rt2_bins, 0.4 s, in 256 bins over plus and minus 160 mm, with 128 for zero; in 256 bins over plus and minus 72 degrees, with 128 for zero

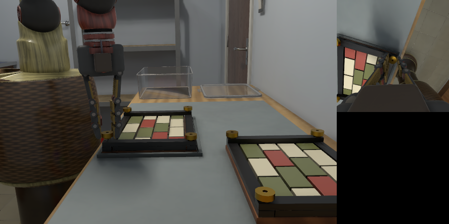R 185 -469 75, 0 -1 -100, -100 -3 0, 24. Camera 140 -1132 268, 26 93 -24, 96 -28 -3

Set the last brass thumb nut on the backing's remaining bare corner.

0 128 128 124 128 128 128 229
